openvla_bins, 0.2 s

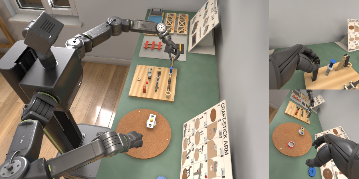R -10 233 870, 5 64 77, 71 -56 42, 47, tips 13 10 104, 20 69 106, 5 69 105, -9 34 55, -18 33 50. L 241 -196 1311, -11 99 11, -98 -12 17, 10, tips 13 -29 104, 20 -52 105, 5 -51 105, -8 -34 48, -18 -34 44. Base. Camera 1014, -5 -64 -77

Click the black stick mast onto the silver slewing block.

128 128 128 128 128 128 148 128 128 128 128 128 128 128 128 128 128 128 128 128 128 128 125 117 112 128 128 128 0 128 128 128 128 128 128 128 128 128 128 128 128 128 128 128 128 128 128
